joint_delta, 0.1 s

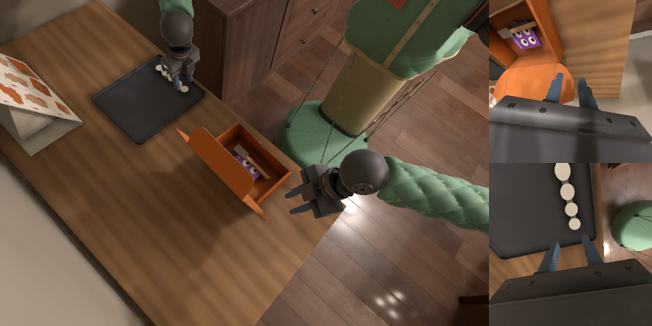R joints 105 66 -121 115 88 -71 -42, 673 -402 86, 0 1 -100, -100 2 0, 43. L joints 85 47 -87 112 77 -67 35, 784 118 185, 30 -29 -91, 53 84 -9, 29. Torso joints 622. Base. Camera 1078 120 866, -38 -21 -90, -67 74 11

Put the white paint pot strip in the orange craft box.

R508545486489492496442500 L502500501500503498499500 T496 B500500500
